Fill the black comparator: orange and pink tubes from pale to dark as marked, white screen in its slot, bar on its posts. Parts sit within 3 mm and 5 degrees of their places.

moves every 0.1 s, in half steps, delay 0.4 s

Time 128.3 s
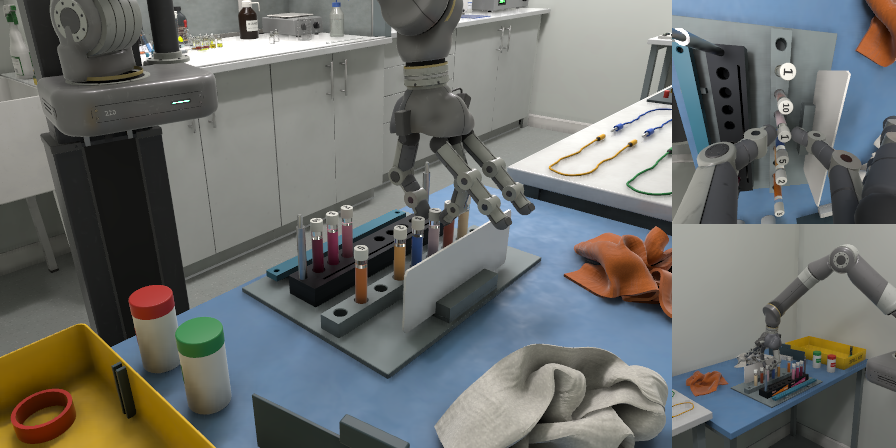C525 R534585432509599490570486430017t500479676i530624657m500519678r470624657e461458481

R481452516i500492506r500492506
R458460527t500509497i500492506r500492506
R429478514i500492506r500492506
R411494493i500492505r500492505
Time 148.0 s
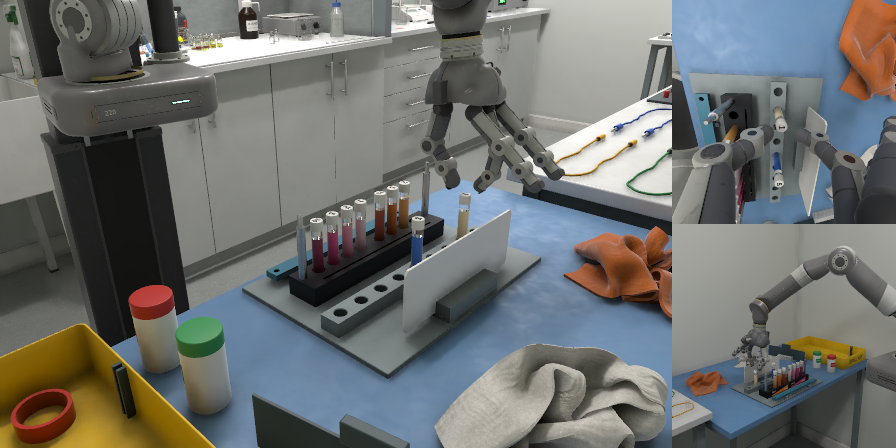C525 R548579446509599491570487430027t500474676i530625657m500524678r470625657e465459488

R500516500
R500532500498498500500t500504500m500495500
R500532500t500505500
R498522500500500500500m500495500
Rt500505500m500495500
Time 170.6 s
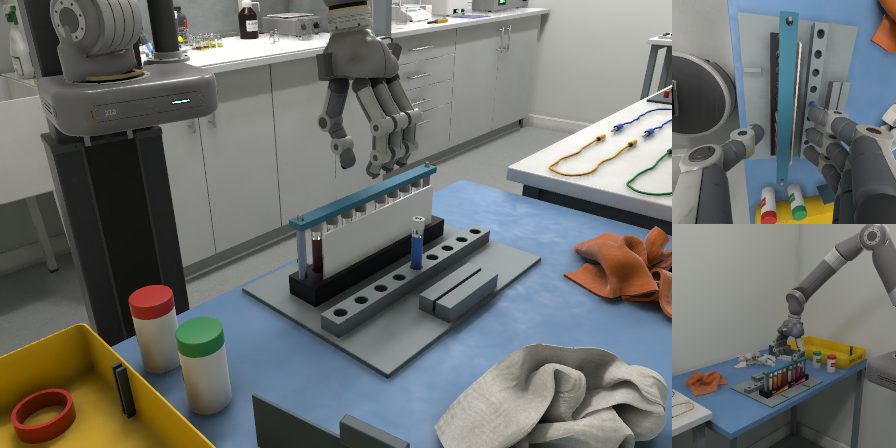C525 R509568442511599488569484429057t500461676i530540678m500540678r470541678e436437490

R488486513t500499500
hold
hold
hold
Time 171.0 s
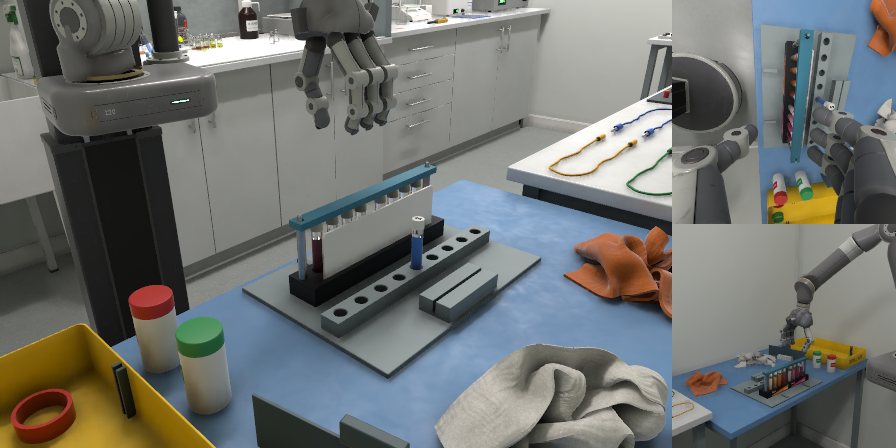C525 R500554451511599488569483429071t500452676i530546678m500546678r470546678e422430497

hold
hold
hold
hold
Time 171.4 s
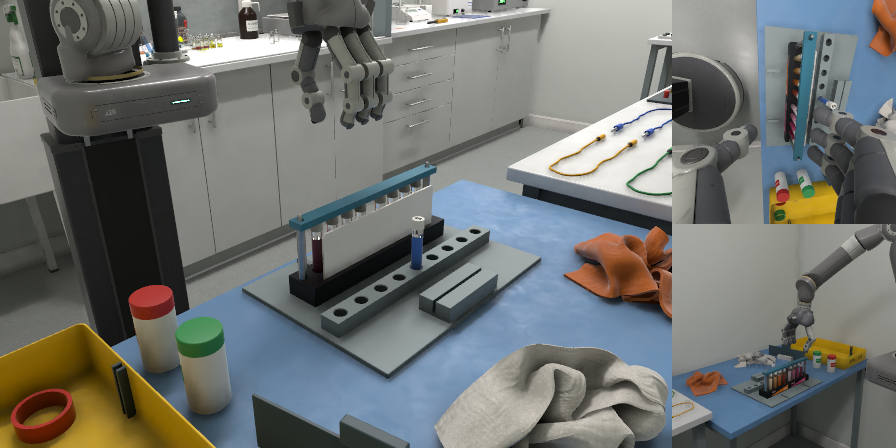C525 R500553452511599488569484429071t500452676i530546678m500546678r470546678e419430498

hold
hold
hold
hold
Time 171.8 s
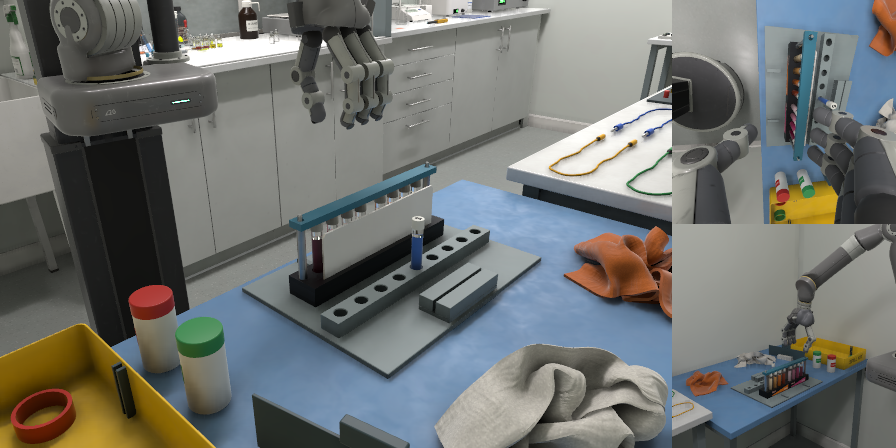C525 R500553452511599488569484429071t500452676i530546678m500546678r470546678e419430498

hold
hold
hold
hold
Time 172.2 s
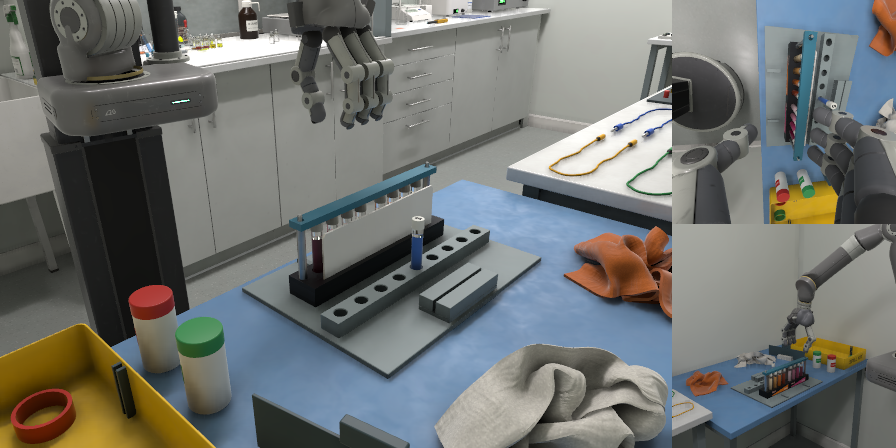C525 R500553452511599488569484429071t500452676i530546678m500546678r470546678e419430498

done
